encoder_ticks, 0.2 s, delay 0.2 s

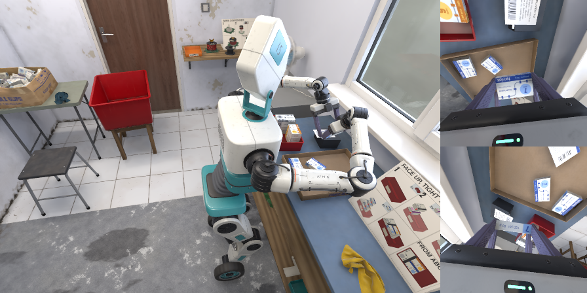R joints 90 17 -74 85 -91 71 148, 536 82 233, 21 53 -82, -95 -7 -29, 93. L joints 87 45 -71 100 -90 77 146, 539 117 216, 29 -41 -87, 95 7 29, 93. Torso joints 335. Base. Camera -185 -707 955, 12 72 -68, 99 -15 1
3069,2244,1208,3013,1011,2855,3735,93,3034,2559,1241,3191,1026,2921,3704,93,335,0,0,2048

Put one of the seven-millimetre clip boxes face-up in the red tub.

3067,2247,1209,3016,1011,2852,3735,112,3034,2560,1242,3191,1028,2920,3703,83,335,0,0,2048
